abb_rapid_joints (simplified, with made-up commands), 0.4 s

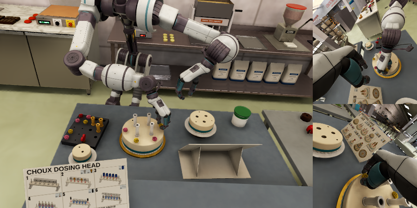R joints 80 -9 -92 86 37 -61 42, 482 453 121, -1 0 -100, 50 86 0, 16, tips 22 40 153, 30 77 155, 6 77 154. L joints -16 72 50 111 103 -76 -38, 492 562 374, 0 0 -100, -71 71 0, 28, tips 21 -34 153, 30 -82 155, 6 -82 155. Torso joints 495. Base. Camera 1443 704 1021, -76 -23 -61, -35 93 8
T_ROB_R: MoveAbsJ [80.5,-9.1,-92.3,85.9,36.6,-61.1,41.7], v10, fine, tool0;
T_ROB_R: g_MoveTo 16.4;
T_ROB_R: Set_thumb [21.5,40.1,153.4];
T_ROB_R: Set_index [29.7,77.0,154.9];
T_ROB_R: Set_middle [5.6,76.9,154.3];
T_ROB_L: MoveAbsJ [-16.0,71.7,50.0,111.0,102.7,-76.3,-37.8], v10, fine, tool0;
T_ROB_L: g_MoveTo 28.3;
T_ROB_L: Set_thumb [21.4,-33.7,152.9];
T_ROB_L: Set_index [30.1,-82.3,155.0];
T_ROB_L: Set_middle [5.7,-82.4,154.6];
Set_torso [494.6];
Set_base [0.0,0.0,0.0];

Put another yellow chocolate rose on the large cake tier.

T_ROB_R: MoveAbsJ [78.8,-9.1,-91.1,85.5,35.5,-61.6,40.3], v20, fine, tool0;
T_ROB_R: g_MoveTo 1.8;
T_ROB_R: Set_thumb [22.4,51.0,150.4];
T_ROB_R: Set_index [29.5,70.1,153.1];
T_ROB_R: Set_middle [5.8,73.1,152.8];
T_ROB_L: MoveAbsJ [-16.0,71.7,50.0,110.9,102.8,-76.3,-37.9], v10, fine, tool0;
T_ROB_L: g_MoveTo 28.1;
T_ROB_L: Set_thumb [21.0,-33.2,152.8];
T_ROB_L: Set_middle [5.8,-82.6,154.0];
